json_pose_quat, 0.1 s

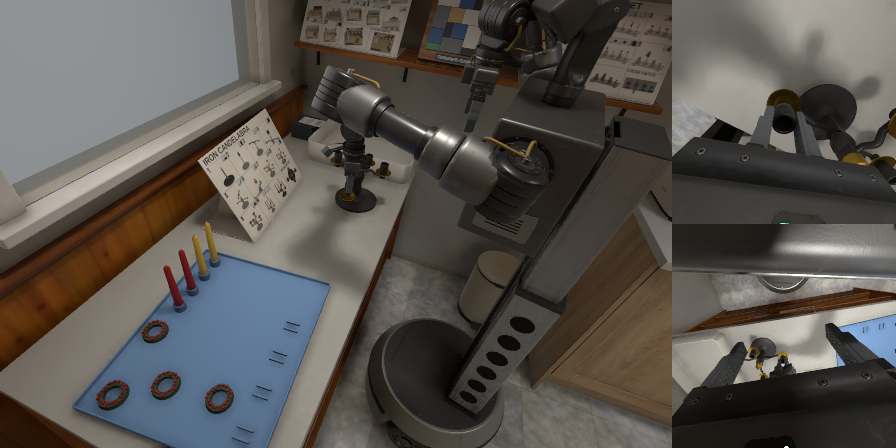R 210 14 462, 0 0 -100, -26 97 0, 110. L 507 18 139, 0 0 -100, 53 -84 0, 28. Base. Camera 73 863 766, 37 -67 -64, -84 -54 8
{"right": {"position": [0.210, 0.014, 0.462], "rotation": [0.001, -0.131, 0.991, 0.001], "gripper": 0.110}, "left": {"position": [0.507, 0.018, 0.139], "rotation": [0.001, 0.960, 0.278, 0.000], "gripper": 0.028}, "base": [0.000, 0.000, 0.000]}

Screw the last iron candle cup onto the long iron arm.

{"left": {"position": [0.507, 0.019, 0.135], "gripper": 0.018}}
